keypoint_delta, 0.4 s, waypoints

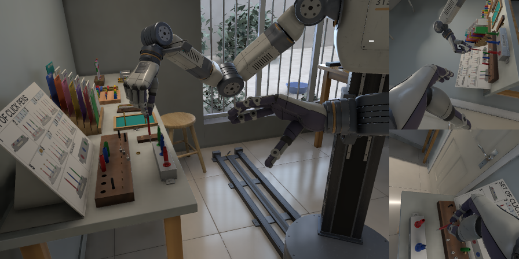R -141 264 757, -2 100 -3, -38 -3 -93, 0, tips 15 39 124, 16 57 125, 7 44 69, -10 41 61, -21 40 55. L 105 245 519, -83 52 -19, 47 49 -74, 96, tips 15 12 123, 21 -106 124, 4 -106 125, -13 -107 122, -28 -104 102. Base. Camera 453, -1 39 92, 100 4 0

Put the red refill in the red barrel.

R542496473499500497500500497t500503499i500498500m500500500r500499501l501500500 L499499500502502501502502501 B500500500
